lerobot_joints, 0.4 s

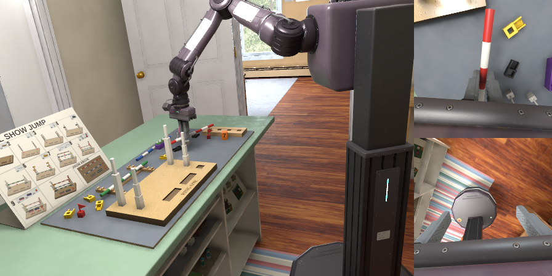R joints 122 36 -106 113 -84 25 165, 420 -136 1099, 0 0 -100, 0 -100 0, 110. L joints 123 28 125 99 34 21 92, 284 591 912, -1 2 -100, 76 65 1, 11. Torso joints 765. Base. Camera -1061 644 1379, 93 -10 -34, -15 -98 -11
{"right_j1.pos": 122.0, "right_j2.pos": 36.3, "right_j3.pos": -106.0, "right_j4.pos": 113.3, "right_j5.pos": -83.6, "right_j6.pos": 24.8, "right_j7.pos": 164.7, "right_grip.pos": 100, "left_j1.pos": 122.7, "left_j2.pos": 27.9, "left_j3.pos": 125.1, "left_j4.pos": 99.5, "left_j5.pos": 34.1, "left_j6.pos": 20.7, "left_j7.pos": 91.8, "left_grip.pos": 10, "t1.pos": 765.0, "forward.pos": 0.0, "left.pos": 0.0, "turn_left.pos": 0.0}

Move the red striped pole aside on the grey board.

{"right_j1.pos": 122.0, "right_j2.pos": 36.1, "right_j3.pos": -105.9, "right_j4.pos": 113.2, "right_j5.pos": -83.5, "right_j6.pos": 24.8, "right_j7.pos": 164.9, "right_grip.pos": 100, "left_j1.pos": 117.6, "left_j2.pos": 23.2, "left_j3.pos": 128.4, "left_j4.pos": 111.7, "left_j5.pos": 36.2, "left_j6.pos": 8.2, "left_j7.pos": 76.6, "left_grip.pos": 6, "t1.pos": 765.1, "forward.pos": 0.0, "left.pos": 0.0, "turn_left.pos": 0.0}
